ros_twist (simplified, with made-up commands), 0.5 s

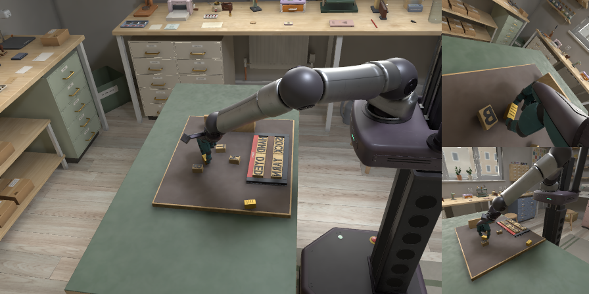R 635 -4 44, 0 0 -100, 56 -83 0, 18, tips 15 23 125, 15 69 125, 7 44 72, -10 41 63, -21 40 57. Base. Camera 336 1000 901, 18 -77 -62, -98 -18 -7

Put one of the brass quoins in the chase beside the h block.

twist: {linear: {x: -0.029, y: -0.023, z: 0.068}, angular: {x: 0.01, y: 0.01, z: 0.16}}
gripper: {position: 0.003}
thumb: {thumb_x: 0.000, thumb_y: 0.002, thumb_z: -0.002}
index: {index_x: 0.000, index_y: 0.000, index_z: 0.000}
middle: {middle_x: 0.000, middle_y: 0.000, middle_z: -0.010}
ring: {ring_x: 0.000, ring_y: 0.001, ring_z: -0.009}
little: {little_x: -0.001, little_y: 0.001, little_z: -0.008}
cmd_vel: {linear: {x: 0.000, y: 0.000}, angular: {z: 0.000}}
